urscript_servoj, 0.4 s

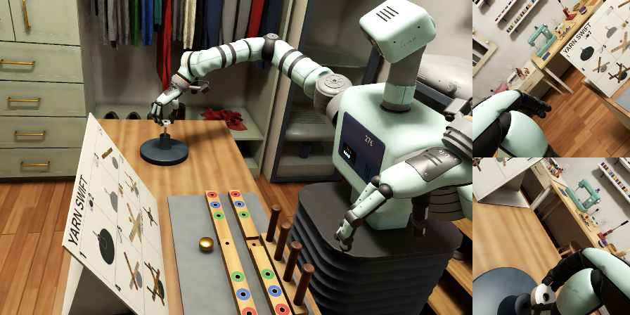R joints 83 92 -79 98 111 -50 18, 553 -379 122, 0 -1 -100, 94 35 0, 25, tips 12 18 105, 18 55 105, 4 56 105. L joints 71 126 -33 107 144 -92 44, 381 431 371, 0 0 -100, -100 0 0, 81, tips 13 10 103, 18 -89 104, 3 -90 105. Torso joints 220. Base. Camera 647 684 626, -27 -83 -50, -96 24 13
servoj([1.4432, 1.6088, -1.3729, 1.7065, 1.9373, -0.8696, 0.3075]) # right
rq_move(177) # right
set_thumb([0.012, 0.018, 0.105]) # right
set_index([0.018, 0.055, 0.105]) # right
set_middle([0.004, 0.056, 0.105]) # right
servoj([1.2393, 2.1951, -0.5724, 1.8704, 2.5074, -1.6009, 0.7670]) # left
rq_move(0) # left
set_thumb([0.013, 0.010, 0.103]) # left
set_index([0.018, -0.089, 0.104]) # left
set_middle([0.003, -0.090, 0.105]) # left
set_torso([0.220])
set_base([0.000, 0.000, 0.0000])

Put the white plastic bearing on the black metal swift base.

servoj([1.3820, 1.5846, -1.3866, 1.7058, 1.8693, -0.7863, 0.3017]) # right
rq_move(226) # right
set_thumb([0.013, 0.024, 0.104]) # right
set_index([0.017, 0.051, 0.105]) # right
set_middle([0.004, 0.055, 0.105]) # right
set_base([0.000, 0.000, 0.0001])
